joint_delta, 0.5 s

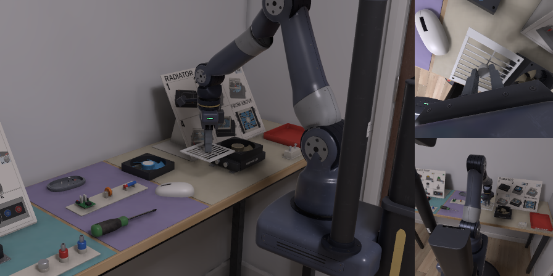R joints 7 31 96 0 53 -48, 469 -48 100, 0 0 -100, 66 -75 0, 25. Torso joints 491. Base. Camera -453 1210 692, 56 -76 -34, -80 -60 3

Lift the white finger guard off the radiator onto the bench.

R474583527504391524495 B500500500
